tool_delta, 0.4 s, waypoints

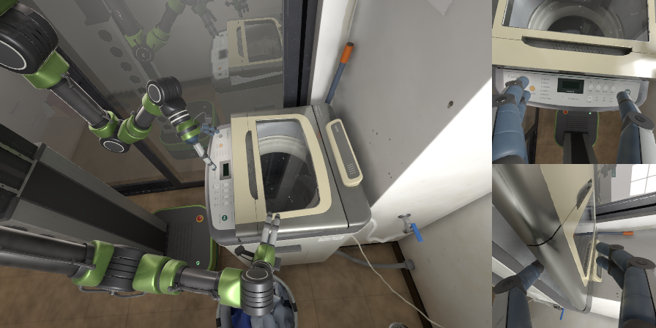R -24 709 200, 22 34 91, 19 -94 30, 66, tips 0 -42 146, 12 40 147, -12 41 147. L -205 609 445, 39 92 1, 6 -2 -100, 126, tips 0 75 145, 12 -74 146, -12 -74 146. Camera 1631, -13 85 52, 99 15 0

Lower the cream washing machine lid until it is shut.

R496483500501499490485t500508499i500500500m500500500 L500500500t500500500i500500500m500500500
